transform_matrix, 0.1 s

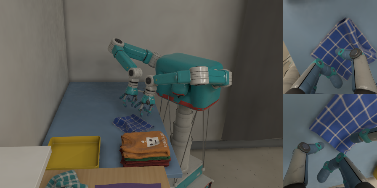R 425 -152 99, 20 -2 -98, 98 -10 20, 36, tips 0 -25 123, -17 0 79, 0 25 123, -98 0 106. L 441 3 96, 19 -3 -98, 98 -10 19, 36, tips 0 25 123, -17 0 79, 0 -24 123, -98 0 106. Base. Camera 1446 894 786, -68 -63 -38, -69 72 4
right matrix: 0.104 0.975 0.196 0.425 0.995 -0.102 -0.021 -0.152 -0.001 0.197 -0.980 0.099; gripper: 0.036; thumb: 0.000 -0.025 0.123; index: -0.017 0.000 0.079; middle: 0.000 0.025 0.123; ring: -0.098 0.000 0.106
left matrix: 0.108 0.976 0.190 0.441 0.994 -0.104 -0.029 0.003 -0.009 0.192 -0.981 0.096; gripper: 0.036; thumb: 0.000 0.025 0.123; index: -0.017 0.000 0.079; middle: 0.000 -0.024 0.123; ring: -0.098 0.000 0.106
base: 0.000 0.000 0.000

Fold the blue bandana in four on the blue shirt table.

right matrix: 0.095 0.992 0.079 0.405 0.995 -0.094 -0.011 -0.152 -0.003 0.080 -0.997 0.101; gripper: 0.037; index: -0.017 0.000 0.080
left matrix: 0.090 0.993 0.078 0.417 0.996 -0.090 -0.007 0.003 0.000 0.079 -0.997 0.097
